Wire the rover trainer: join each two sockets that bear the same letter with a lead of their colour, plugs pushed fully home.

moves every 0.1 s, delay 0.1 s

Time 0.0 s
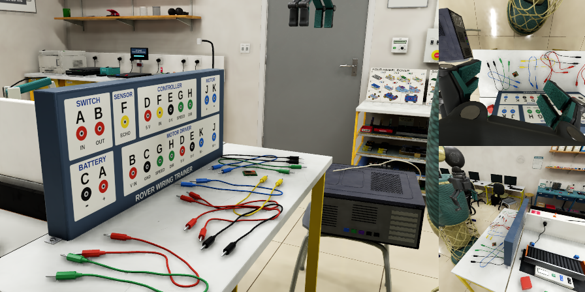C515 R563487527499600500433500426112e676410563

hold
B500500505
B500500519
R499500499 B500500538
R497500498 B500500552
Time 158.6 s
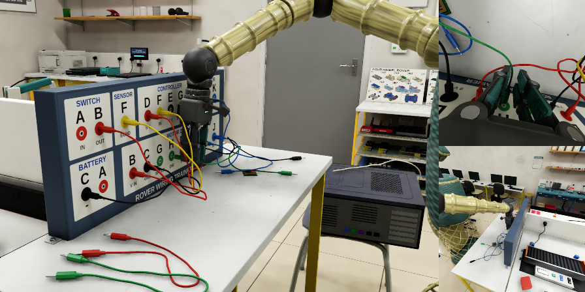C515 R487569507491600496456493411016e580464575

hold
R500500500500500500491
hold
hold
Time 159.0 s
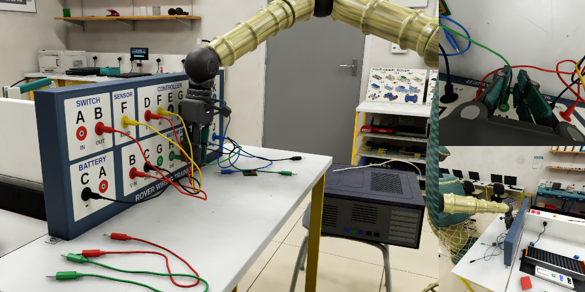C515 R488569507491600496456493411007e580464575

hold
R499500500
R496500502
R492499504
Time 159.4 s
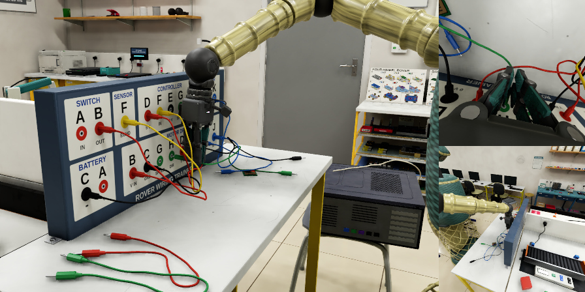C515 R488569507491600496456493411007e580464575

R487499507
R485499509
R484499510501500501500e496505499
R483500511
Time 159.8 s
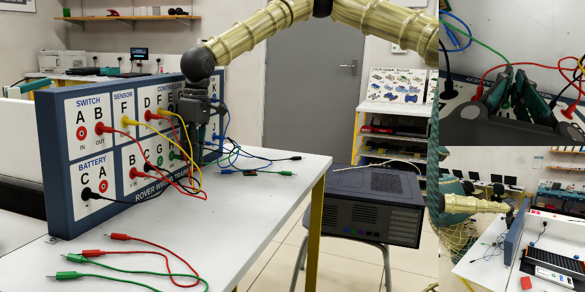C515 R485568508493600495456493410008e578466575

R484501510
hold
hold
R487501509
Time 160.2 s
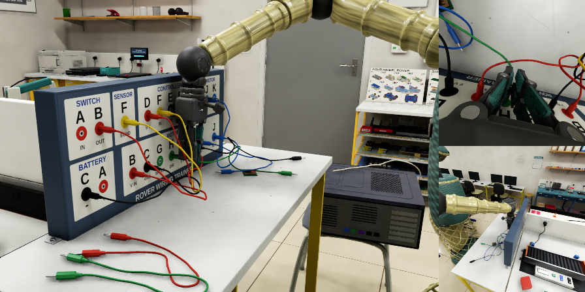C515 R484568508495600495457493410008e578467574

R491502506
R495502503
R499502501
R500502500501501503516
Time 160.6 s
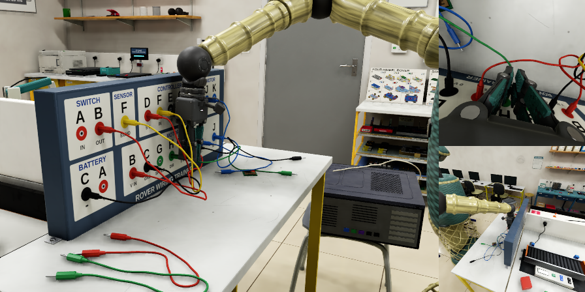C515 R484568508493600496456493410008e578465574

hold
hold
hold
hold
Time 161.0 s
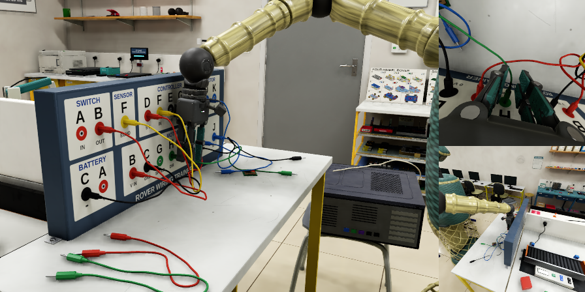C515 R484569508491600496456493411024e579465574

R501500500
hold
hold
hold
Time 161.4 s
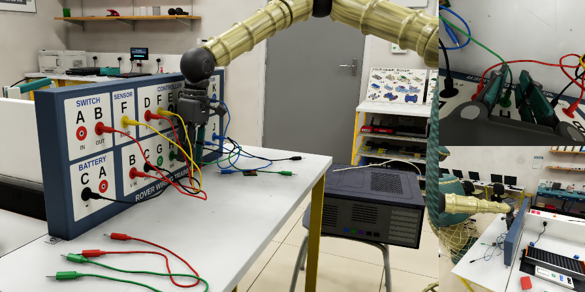C515 R485569509491600496456493411024e579465575

R503489498e503497501
R508478496e508490502
R519470490e515482503
R531468484e519477503
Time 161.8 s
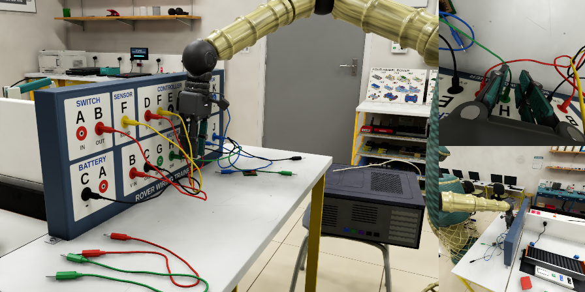C515 R489561506491599496456492411024e583460576

R542477479e520479504
R548488476e519481504
R550494475e517484503
R550495475e515485501
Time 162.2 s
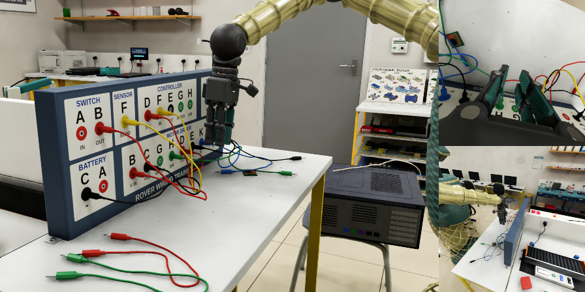C515 R508554497490599496456492411024e591451577

R551495475500499499500e514486501
R551494477500498499500e514487501
R550494485500493499500e519491506
R549494495501486499500e526496514
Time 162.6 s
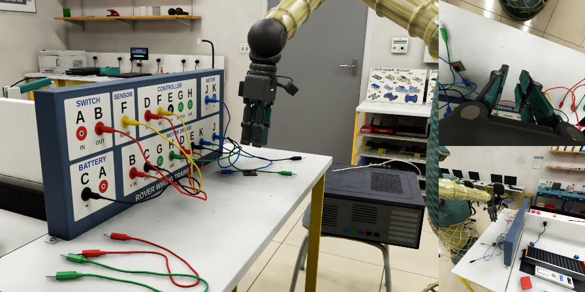C515 R530552488490599497460493408024e599445579

R543494510501476500500e534505523
R535493524501468500500e543514530
R529493533501464500500e548520532
R524494537502462500500e549523531
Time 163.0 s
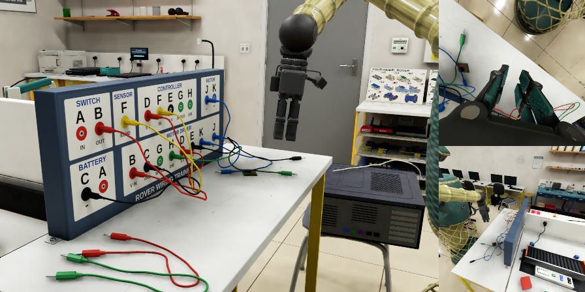C515 R546549496491599495503495400024e617450590

R521494537502461500500e548524528
R519493537502461500500e547524524
R517493537502462500500e545522520
R516493536503461500500e541521516
